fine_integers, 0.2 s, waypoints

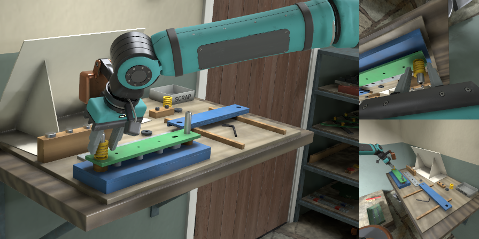R 310 594 97, 45 12 -89, -26 97 0, 36. Base. Camera -734 896 493, 87 -39 -29, -39 -92 7
31020,59420,9663,-3515,26396,868,3650,0,0,0

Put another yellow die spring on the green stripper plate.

31029,59501,11717,-3533,26461,904,3650,-73,56,-1
